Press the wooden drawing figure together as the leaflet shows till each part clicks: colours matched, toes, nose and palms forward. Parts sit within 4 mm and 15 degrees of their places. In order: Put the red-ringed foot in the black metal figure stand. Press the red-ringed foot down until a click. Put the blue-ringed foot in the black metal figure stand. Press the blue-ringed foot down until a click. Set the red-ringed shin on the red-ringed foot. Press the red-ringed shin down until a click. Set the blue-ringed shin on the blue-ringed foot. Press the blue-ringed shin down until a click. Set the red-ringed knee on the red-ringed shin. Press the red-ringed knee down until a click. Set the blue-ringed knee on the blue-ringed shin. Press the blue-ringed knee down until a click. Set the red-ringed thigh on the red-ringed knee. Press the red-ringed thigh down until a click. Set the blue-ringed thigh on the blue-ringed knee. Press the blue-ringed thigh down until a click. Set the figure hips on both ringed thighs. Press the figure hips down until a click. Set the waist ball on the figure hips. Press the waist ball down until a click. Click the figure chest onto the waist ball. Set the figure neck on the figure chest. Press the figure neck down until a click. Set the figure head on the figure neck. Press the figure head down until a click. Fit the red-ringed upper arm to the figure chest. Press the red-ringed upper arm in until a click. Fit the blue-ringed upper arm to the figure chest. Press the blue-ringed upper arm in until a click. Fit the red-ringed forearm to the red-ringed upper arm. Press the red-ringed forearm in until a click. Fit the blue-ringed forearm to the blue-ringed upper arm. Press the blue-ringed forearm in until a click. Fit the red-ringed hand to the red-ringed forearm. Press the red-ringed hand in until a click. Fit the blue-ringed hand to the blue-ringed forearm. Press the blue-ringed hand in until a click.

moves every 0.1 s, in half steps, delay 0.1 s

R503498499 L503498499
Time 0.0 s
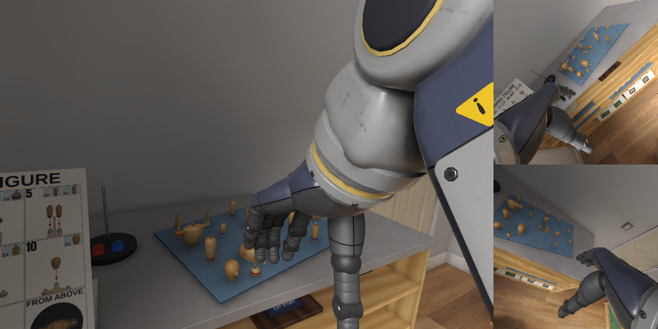C513 R590514369500600500470500595096t515488623i521606624m504606625r487607622l472604602e589512289 L515539306500600500530500405096t515512623i521394624m504394625r487393622l472396602e522545230

R504494497 L503492499e500494500
R504480497e500480500 L504480497e500480500
R504464497e499466502 L504464497e498466499
R503456499e499458502 L501456498e497458501
R503458499e500460500 L503458499e502460501
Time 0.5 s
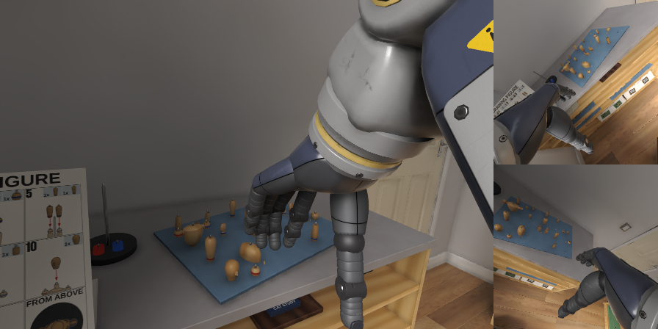C513 R590508369500600499470501595096t515488623i521606624m504606625r487607622l472604602e589508289 L515533306500600500530500405096t515512623i521394624m504394625r487393622l472396602e521540230

R503470499e501470498 L504470497e505470498
L503486499e503486499
R504498497 L503496499
hold
hold
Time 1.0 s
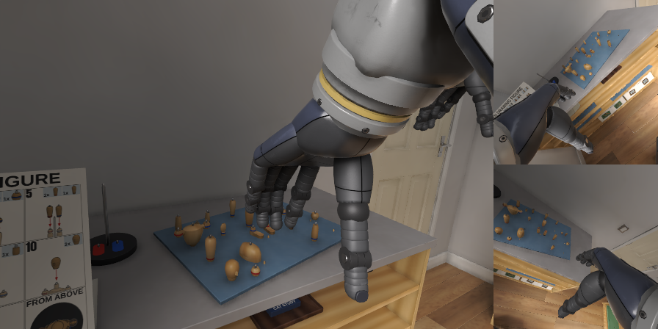C513 R590503369500600499470501595096t515488623i521606624m504606625r487607622l472604602e589501289 L515528306500600500530500405096t515512623i521394624m504394625r487393622l472396602e522534230

hold
B502500500
B507500499
B515500497
B523501495
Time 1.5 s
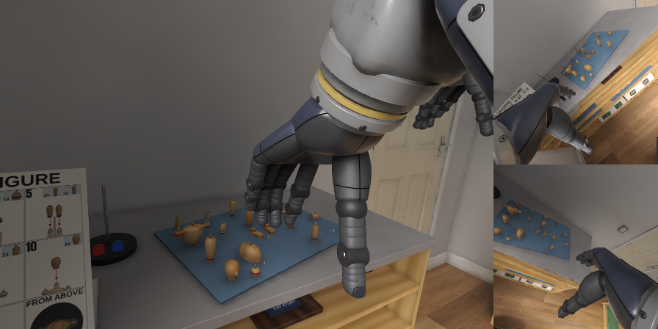C513 R590503371500600500470500596096t515488623i521606624m504606625r487607622l472604602e589501290 L515527308500600500530500405096t515512623i521394624m504394625r487393622l472396602e521534231

B531501494
B538501494
B543501493
B547501491
B551501490
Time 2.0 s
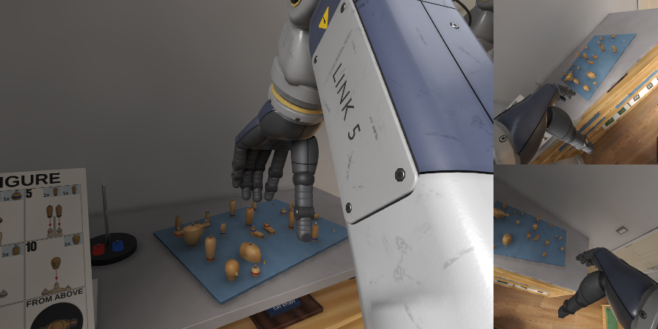C513 R586503391500600500473501596096t515488623i521606624m504606625r487607622l472604602e584501308 L510528330500600500528500404096t515512623i521394624m504394625r487393622l472396602e515534251

B555501490
B557501490
B557501490
B556501490
B555501490
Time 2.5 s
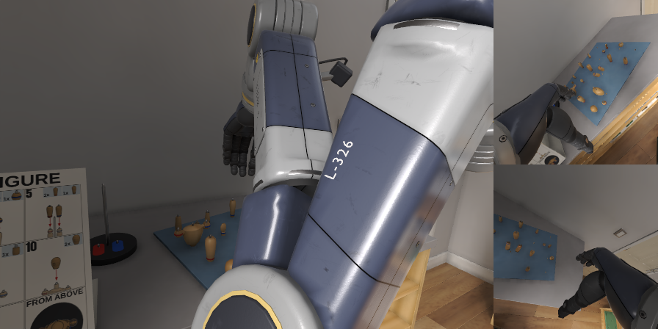C513 R582503425500600499477501597096t515488623i521606624m504606625r487607622l472604602e576501344 L503528367500600500523500403096t515512623i521394624m504394625r487393622l472396602e504534290

B552501490
B548501491
B543501492
B538501493
B531501494
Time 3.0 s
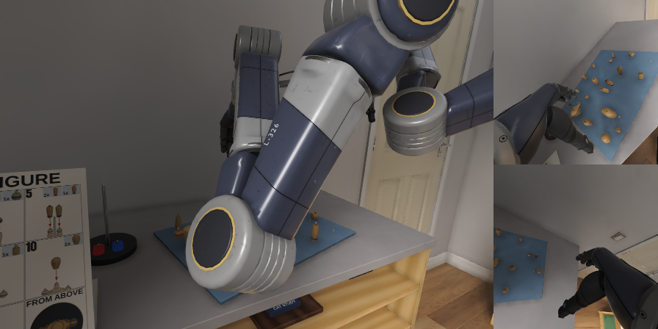C513 R580503450500600499480501598096t515488623i521606624m504606625r487607622l472604602e571501370 L499528396500600500520500402096t515512623i521394624m504394625r487393622l472396602e498534318

B524501496
B516500497
B509500498
hold
hold
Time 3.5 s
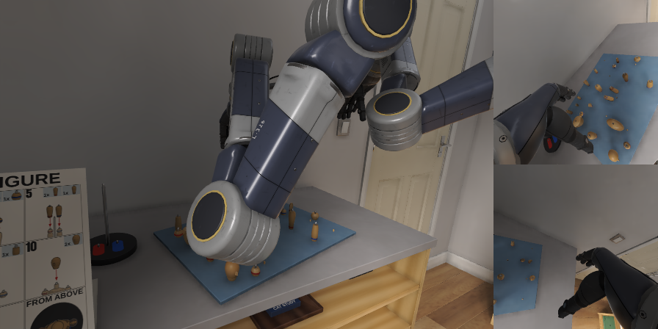C513 R579503458500600499481501598096t515488623i521606624m504606625r487607622l472604602e570501378 L498528404500600500519500402096t515512623i521394624m504394625r487393622l472396602e496534327

hold
hold
hold
hold
hold
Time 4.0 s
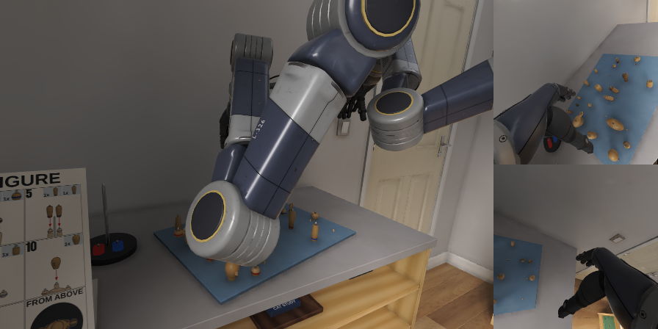C513 R579503458500600499481501598096t515488623i521606624m504606625r487607622l472604602e570501378 L498528404500600500519500402096t515512623i521394624m504394625r487393622l472396602e496534327

hold
hold
E508503
E532511
E565523
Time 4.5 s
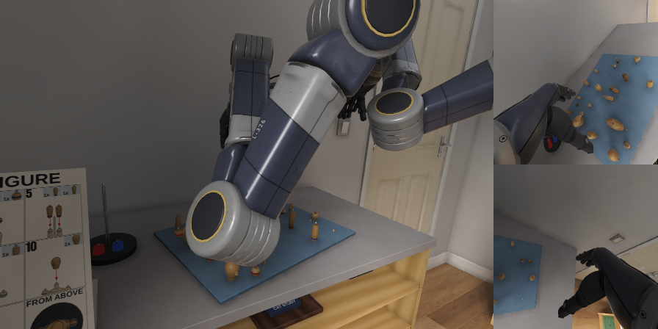C513 R579503458500600500481500598096t515488623i521606624m504606625r487607622l472604602e570501378 L498528404500600500519500402096t515512623i521394624m504394625r487393622l472396602e496534327

E594533
E608538
E603536
E579527
hold
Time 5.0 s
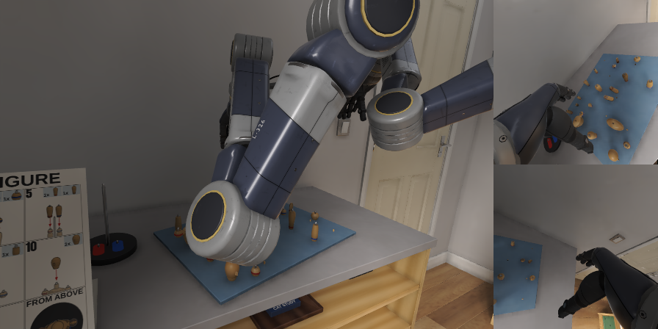C513 R579503458500600499481501598096t515488623i521606624m504606625r487607622l472604602e570501378 L498528404500600500519500402096t515512623i521394624m504394625r487393622l472396602e496534327

hold
hold
hold
hold
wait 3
Li499500500m500513500r500505501
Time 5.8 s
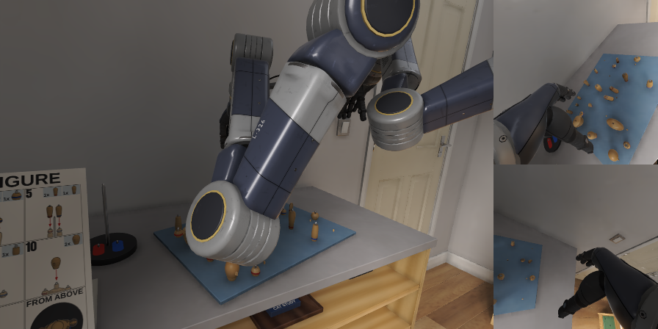C513 R579503458500600499481501598096t515488623i521606624m504606625r487607622l472604602e570501378 L498528404500600500519500402096t515512623i521394624m504394625r487393622l472396602e496534327

Li496500500m500539491r500528499l501515506
Li495500500m501556468r501560477l505546502
Li496500500m502545454r502558452l507563477
Lm502521461r505532448l506546454
Lm501505480r502506469l504516460
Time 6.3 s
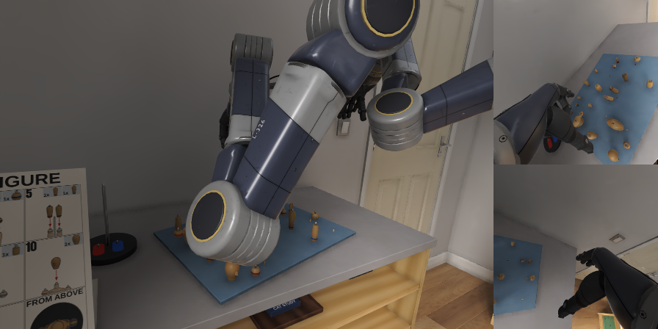C513 R579503458500600499481501598096t515488623i521606624m504606625r487607622l472604602e570501378 L498528404500600500519500402072t515512623i516395624m506455581r490460577l478461582e496534327

Lr500500489l501500482
Ll500498495
L505498504500498500500t500494501i499511501r500500499l500500496
L508496516500496500500t500488501i499517499
L511500529500490500500t500487501i500515496
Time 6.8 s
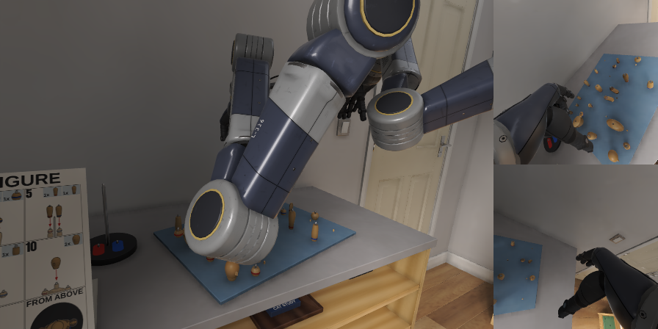C513 R579503458500600499481501598096t515488623i521606624m504606625r487607622l472604602e570501378 L498527405500600500520500402064t515509624i515402625m506456575r490460566l478461561e495534328

L513514539502478499500t500489498i500513486
L515526545502470499500t500489492i501512485
L516530544502466499500t500487483i501510488
L517532539502464499500t501490485i502510496
L517532530502464499500t501490490i501506499
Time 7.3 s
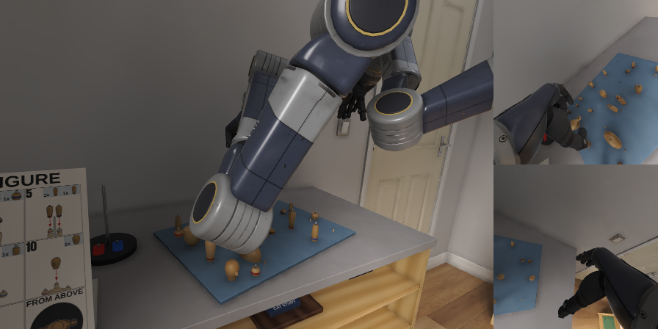C513 R579503458500600499481501598096t515488623i521606624m504606625r487607622l472604602e570501378 L502534418502600500547500412029t516485610i516426608m506456575r490460566l478461560e496535338

L517532523502464499500t501490497i501505500e515508524
L517530520502464499500t500498499e513506525
L519530519502462499500t499499499i500505499m500500498r500500498l501500498e517506527
L518530517502462499500t500499500i500502500m500500499r499500500l501500500e515506528
L518530517503464501500
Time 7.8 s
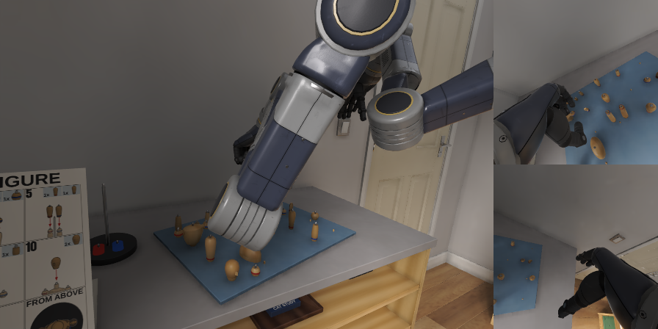C513 R579503458500600499481501598096t515488623i521606624m504606625r487607622l472604602e570501378 L506544424503600503575499434019t516479606i517433607m506456573r490460565l479461559e500537345

L517530515503464501500t501496500m500500501r500500501l500500501
L517530515502464499500t500498499i500501499
L517528515502464499500t500498500i500499500
L516528514502464499500t500498500
L516530514502462499500
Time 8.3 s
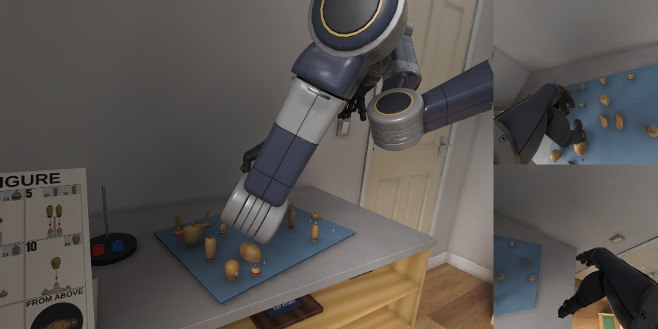C513 R579503458500600499481501598096t515488623i521606624m504606625r487607622l472604602e570501378 L510551428502600505592500461015t517475606i517433607m506456574r490460566l479461560e504538352

L517530513503462501500
L517530513503464501500
L517530515504464500500e534504528
L517530515504464500500e562512520
L519534512502464499500e571514519
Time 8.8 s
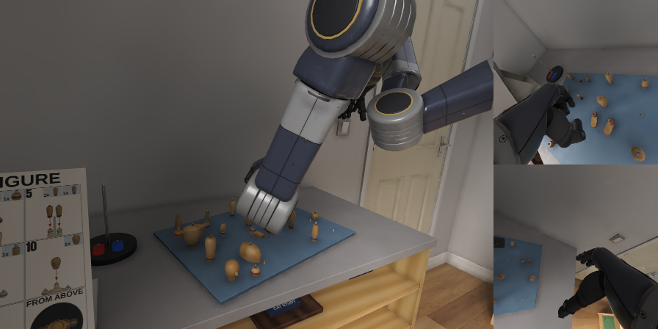C513 R579503458500600499481501598096t515488623i521606624m504606625r487607622l472604602e570501378 L514560433500600508600500496014t517474606i517432608m506456574r490460566l479461560e510538361

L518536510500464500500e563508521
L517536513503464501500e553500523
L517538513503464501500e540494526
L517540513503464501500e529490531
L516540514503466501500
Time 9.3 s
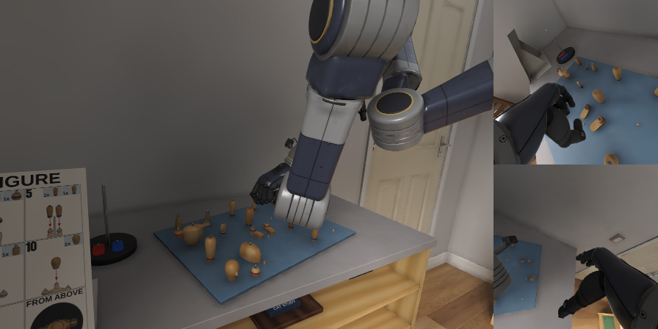C513 R579503458500600499481501598096t515488623i521606624m504606625r487607622l472604602e570501378 L518571437497600508595500531014t517474606i517432608m506456574r490460566l479461560e526539367

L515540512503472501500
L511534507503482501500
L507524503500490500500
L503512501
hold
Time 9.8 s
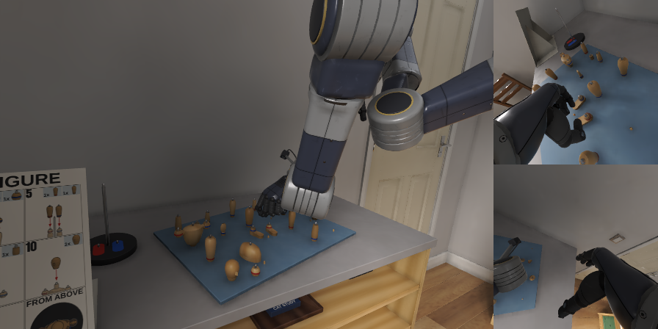C513 R579503458500600499481501598096t515488623i521606624m504606625r487607622l472604602e570501378 L521581439495599509587500549014t517474606i517432608m506456574r490460566l479461560e530537373

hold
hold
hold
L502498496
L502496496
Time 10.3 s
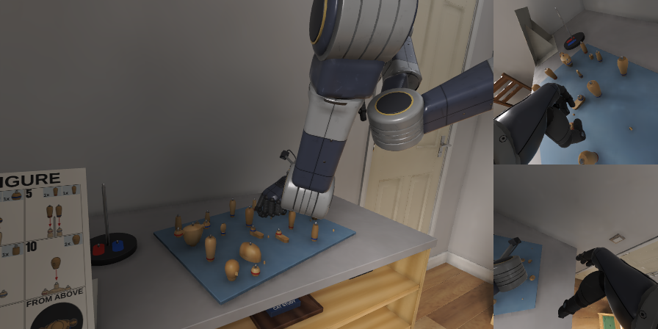C513 R579503458500600499481501598096t515488623i521606624m504606625r487607622l472604602e570501378 L521581439495599509587500549014t517474606i517432608m506456574r490460566l479461560e530537373

hold
hold
L512502481t500502500
L522504464
L526504460t500501500
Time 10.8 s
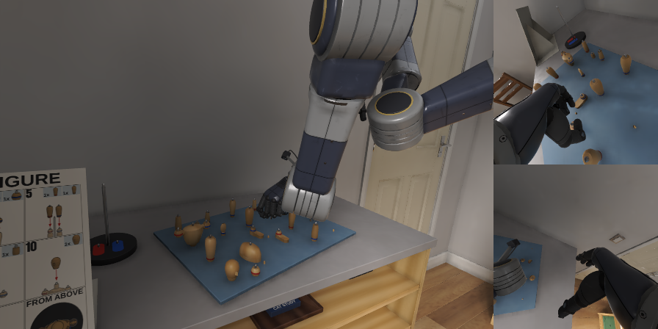C513 R579503458500600499481501598096t515488623i521606624m504606625r487607622l472604602e570501378 L523581436495599509587500549016t517475606i517432608m506456574r490460566l479461560e530538370

L528504458e525514465
L528504458e541514460
L524504463e536512463
L514504477e519506478
hold
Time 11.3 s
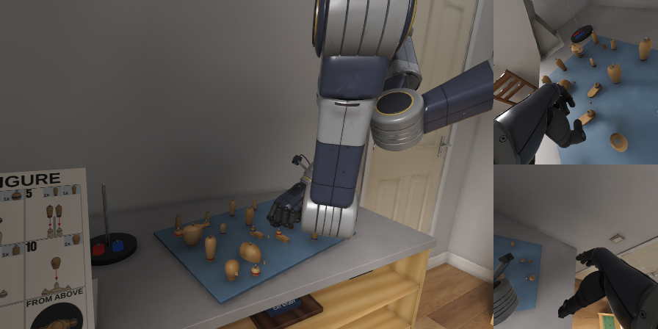C513 R580503458500600499481501598096t515488623i521606624m504606625r487607622l472604602e570501378 L529582426495599509587500549016t517475606i517432608m506456574r490460566l479461560e537542360

hold
hold
L503510501500492500500
L504520502500484500500
L504524502500482500500
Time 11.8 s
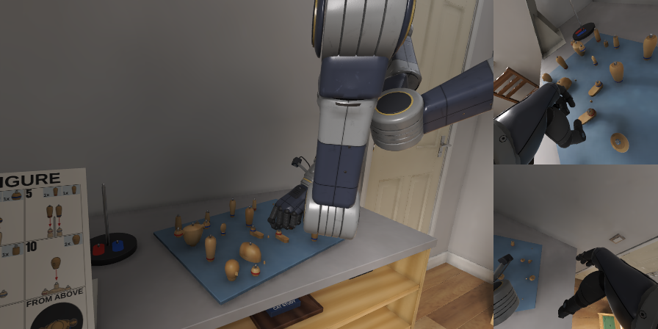C513 R579503458500600499481501598096t515488623i521606624m504606625r487607622l472604602e570501378 L529585426494599508584500554016t517475606i517432608m506456574r490460566l479461560e538541362

L502526503502482499500
L501530502501488502500
L500532500
L501524497
L501514497
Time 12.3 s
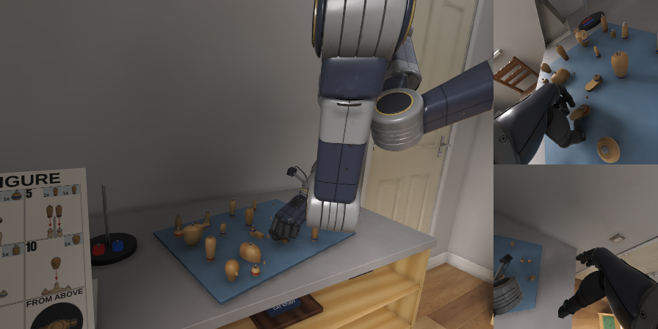C513 R579503458500600499481501598096t515488623i521606624m504606625r487607622l472604602e570501378 L529593427493599508579501562016t517475606i517432608m506456574r490460566l479461560e539540364

hold
hold
Lt501496500i500504500
Lt501495500i500505500
hold
Li501505500
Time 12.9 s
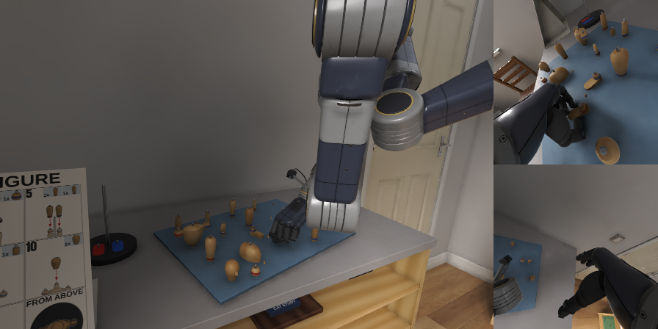C513 R579503458500600499481501598096t515488623i521606624m504606625r487607622l472604602e570501378 L529594427493599508579500562010t517471606i518435608m506456574r490460566l479461560e539540364

Lt500498500i501505500
Lt500498500i501505500
Lt500501499i500501499
Lt500498498i500503498m500500498r500500498l500500498
Lt500495498i500505497m500500497r500500497l501500497
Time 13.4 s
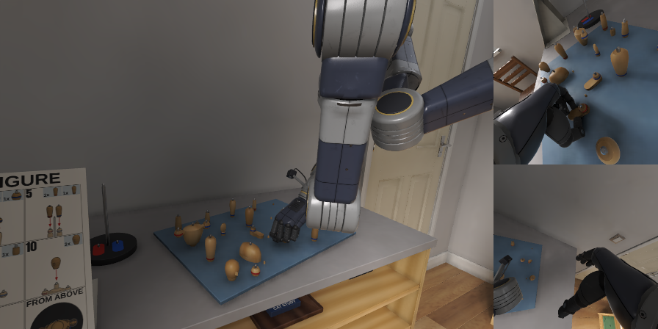C513 R579503458500600499481501598096t515488623i521606624m504606625r487607622l472604602e570501378 L529594427493599508579500562007t518470607i518439608m506456574r490460566l479461560e539540364

Lm500500497r500500497
Lt500494498i501507497m500500497r500500497l501499497
Lm500500497r500500497
Lm500500497r500500497l500500498
Lm500500497r500500497l500500498
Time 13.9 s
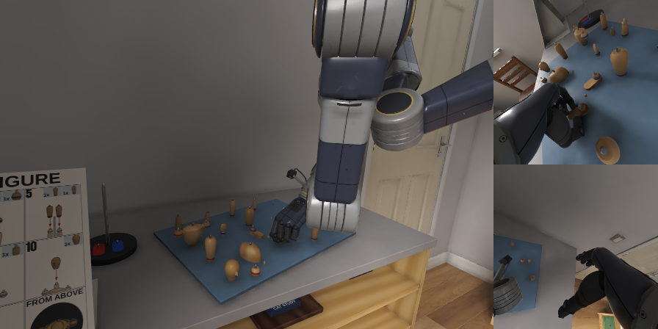C513 R579503458500600499481501598096t515488623i521606624m504606625r487607622l472604602e570501378 L529594427493599508579500561006t518469606i518439608m506456569r490460562l479460555e539540364

hold
L502498499m500500497r500499497l500499498
L501486497t500496498i501506497m500500497l500499498
L500472496t500497498
L489464486t500498499i501505498m500499498r499499499l500499499
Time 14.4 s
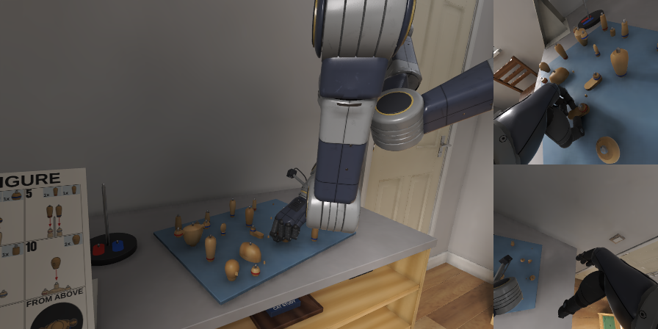C513 R579503458500600499481501598096t515488623i521606624m504606625r487607622l472604602e570501378 L529593427493599508579500561006t518469606i518439608m506456565r490459558l479460552e539540364

L481462477m500499500r499498500l500499500e498506478
L470460467502500499500e516508466
L458460460m500500502r500499501l500500501e526508460
L443462455498500501500i501504498r500500501e518506460
L432462453t500499499l501501501e505506466
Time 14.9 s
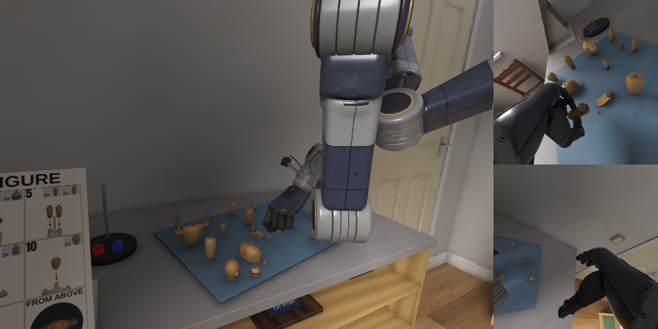C513 R579503458500600499481501598096t515488623i521606624m504606625r487607622l472604602e570501378 L522582421494599509579499561006t518469606i518439608m506455564r490457557l478458552e541542356

L422460455m500500501r500501501l501501501e492506469
L414460458
L409462458501502502500
L406464460501504502500l500500501
L404468464499504503500m500501501
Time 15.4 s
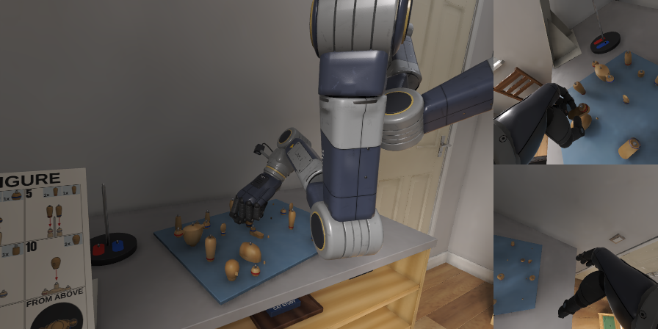C513 R579503458500600499481501598096t515488623i521606624m504606625r487607622l472604602e570501378 L499571409494599509579499561006t518469606i518439608m506455566r490459559l479460553e539544347

L402470469499504503500r500500501
L400474473499504503500
L398476477499504503500
L397480480501506502500
L397484483502506503500
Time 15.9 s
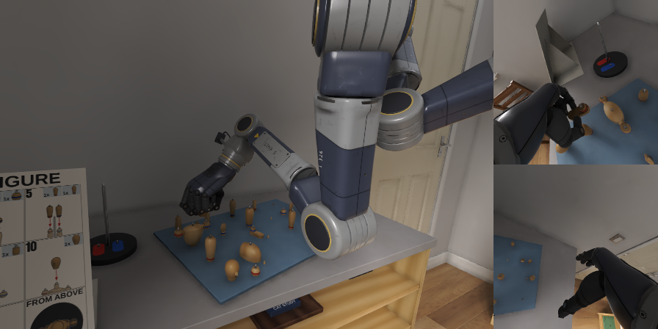C513 R579503458500600499481501598096t515488623i521606624m504606625r487607622l472604602e570501378 L471563400494599508582500557006t518469606i518439608m506456567r490459560l478459554e537543352

L394488487500506504500
L393492492499506503500
L394498496501506502500
L395504503502506503500
L396512507502506503500
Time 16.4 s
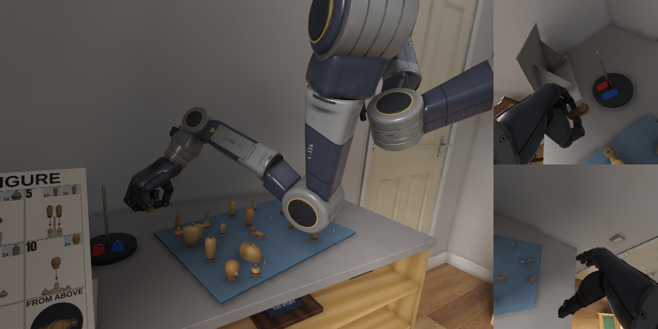C513 R579503458500600499481501598096t515488623i521606624m504606625r487607622l472604602e570501378 L437561397494599509585501552006t518469606i518439608m506456567r490459560l478459554e527537372

L399522512502504503500
L411534516500504504500
L426544518500504504500
L447552517502504503500
L465558515
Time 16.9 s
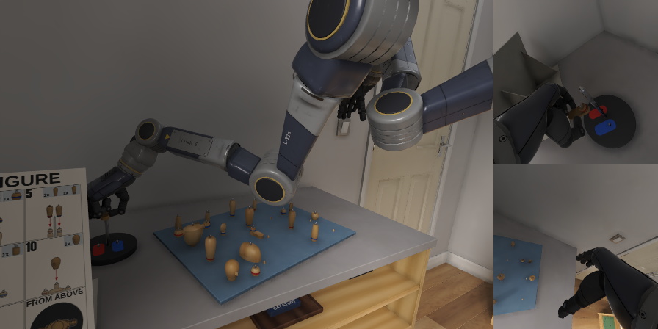C513 R579503458500600499481501598096t515488623i521606624m504606625r487607622l472604602e570501378 L412571400493599509587502549006t518469606i518439608m506456567r490459560l478459554e512530379

L482556513502502503500
L495550510
L500544507
L500532504
L501516502
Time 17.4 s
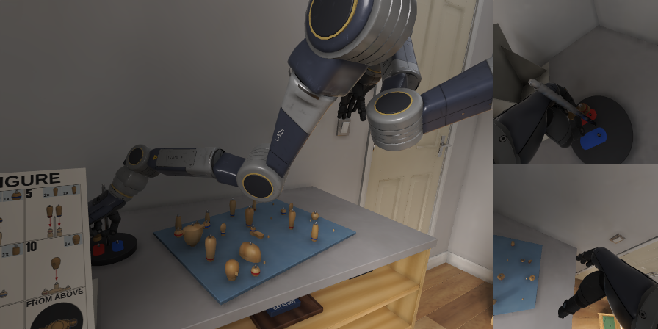C513 R579503458500600499481501598096t515488623i521606624m504606625r487607622l472604602e570501378 L408584402492599510588502547006t518469606i518439608m506456567r490459560l478459554e509530378

hold
hold
hold
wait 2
L504496500
hold
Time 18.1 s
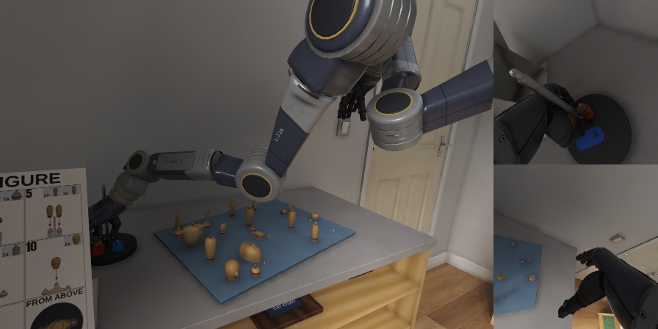C513 R579503458500600499481501598096t515488623i521606624m504606625r487607622l472604602e570501378 L408587403492599510588503547006t518469606i518439608m506456567r490459560l478459554e508530378

hold
hold
Lt501497499i501506497r500500499
Lt501495498i501508496m500499498r500499498l501499498
hold
Lt500494498i501508496m500500497r500499498l500499498
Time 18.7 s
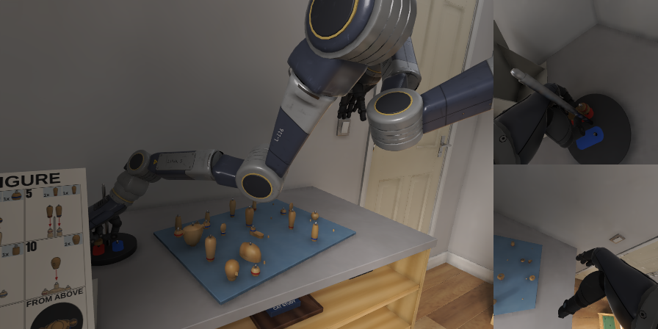C513 R579503458500600499481501598096t515488623i521606624m504606625r487607622l472604602e570501378 L408587403492599510588503547006t519469607i518439608m506456565r490458558l479459553e509530378

Lm500499498r500499498
hold
L503500498500502500500
L504506495502506499500
L504512491503510498500
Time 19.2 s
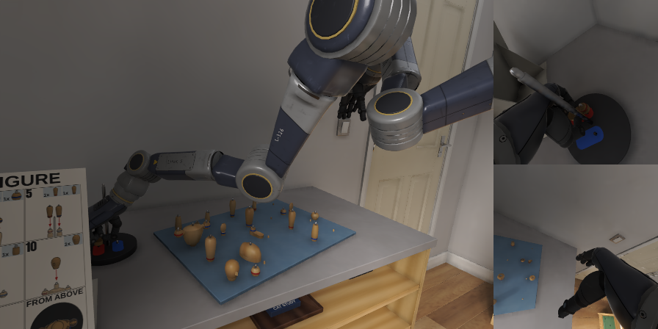C513 R579503458500600499481501598096t515488623i521606624m504606625r487607622l472604602e570501378 L408588403493599510589502545007t519469607i518439608m506455563r490457556l478458552e509530377

L502512492
L502510496502502499500
L503508498
L503508498
L503508498
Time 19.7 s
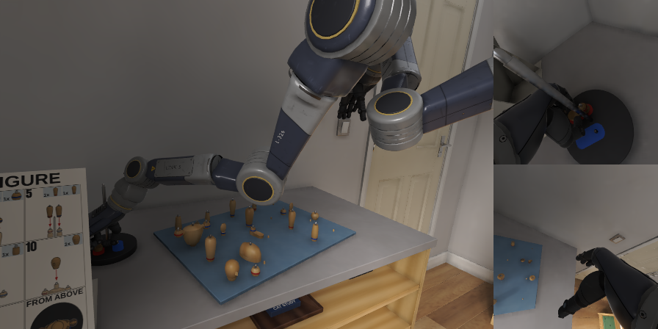C513 R579503458500600499481501598096t515488623i521606624m504606625r487607622l472604602e570501378 L408591402494599512590500543007t519469607i518439608m506455563r490457556l478458552e509531376

L503508498
hold
hold
hold
Lt499496498i501506497
Lt500499499i501502499
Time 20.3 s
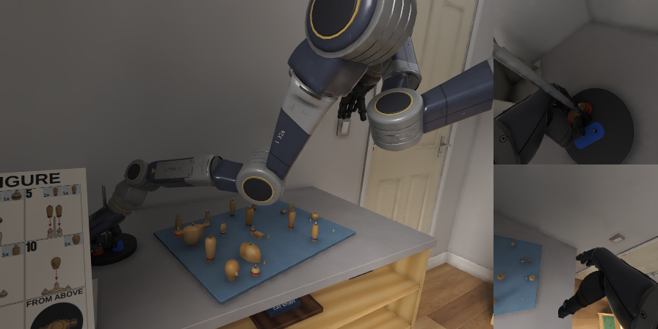C513 R579503458500600499481501598096t515488623i521606624m504606625r487607622l472604602e570501378 L409592402494599512590501543007t519469607i518439608m506455563r490457556l478458552e508531376

Lt500501500i500499500
Lt500503500i500498500
L502500499t500504500i499497500
hold
Li500497500
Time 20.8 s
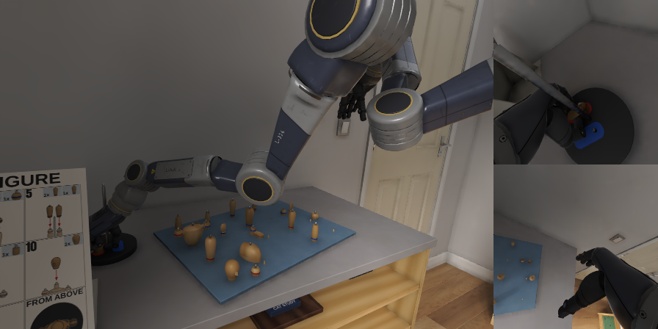C513 R579503458500600499481501598096t515488623i521606624m504606625r487607622l472604602e570501378 L409592402494599512590500543012t519472606i518436608m506455563r490457556l478458552e508531376

Lt500502500i500498500
L503496498t500501501
L503488498
L502478499500502500500t499499500i500501500m500502511r500503510l501503508e504496510
L502470499500510500500t499496498i501504499m500502509r500503508l501503507
L500466500500520500500t499496499i500501500m500501508r500502507l501502506
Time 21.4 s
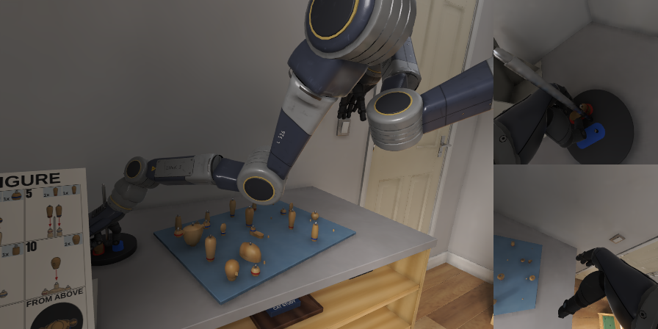C513 R579503458500600499481501598096t515488623i521606624m504606625r487607622l472604602e570501378 L409589402494599512591500541012t518473607i518435608m506457569r490459562l479461556e509531377

L500468500500526500500i500502499r500500502
L498470501501532502500i500501501
L498472504501534502500t500501500i500501500
L497474507500534500500t500498499i500504499m500500499r500500499l500499499
L496480509500534500500t500499500i500501500m500500501r500500501l500499500
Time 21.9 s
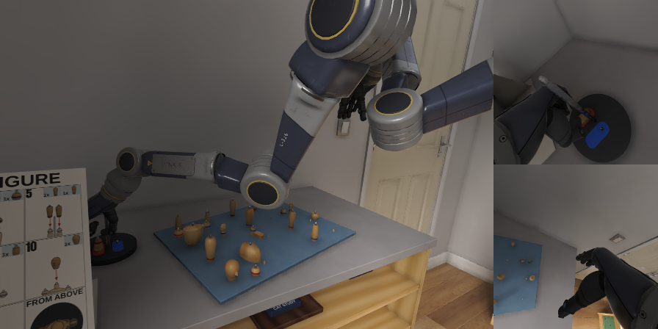C513 R579503458500600499481501598096t515488623i521606624m504606625r487607622l472604602e570501378 L408582403497599513599501514007t518470606i518438608m506457574r490460566l479461559e511532375

L493484511500532500500t500497499i500502499m500500499r500500499
L493498511500532500500t500499501i500499501m500500501r500500501l500500501
L495512510502534499500
L499522506502530499500
L500522500500522500500t500499500
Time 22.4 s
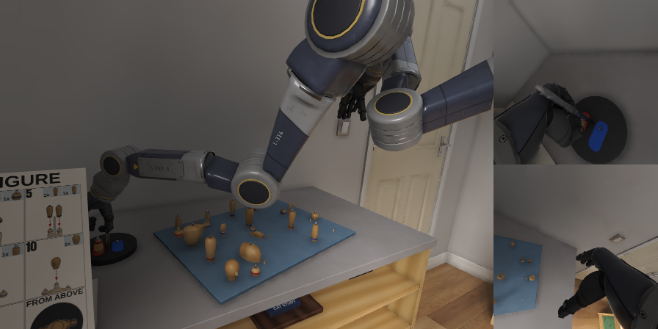C513 R579503458500600499481501598096t515488623i521606624m504606625r487607622l472604602e570501378 L406582407503599513598500482004t518468606i518439608m506457574r490460566l479461560e506531374

L502518499500512500500t500498499i500503499m500499499r500500499l500500499
L502512499t500498500i500502500m500499500r499500500l500501500
L504510500t500498499i500502499l500500499
L503506498t500498500i500503500m500500501r500500501l500500501
L502506499t500497500i501505500
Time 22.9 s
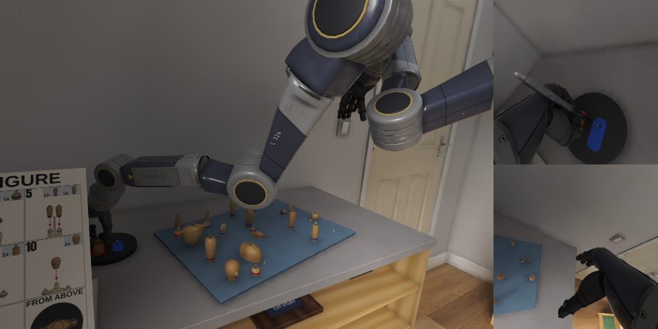C513 R579503458500600499481501598096t515488623i521606624m504606625r487607622l472604602e570501378 L406587407504599513597499475001t518465606i518441607m506456574r490460566l478461559e504531372

L502506499
L503506498t500497500i501505500
L503510498t500503501i500505500
L503520498t500501500i500501499r500500499l501500499
L506528498t500498498i500502498m500500498r500500497l501500498
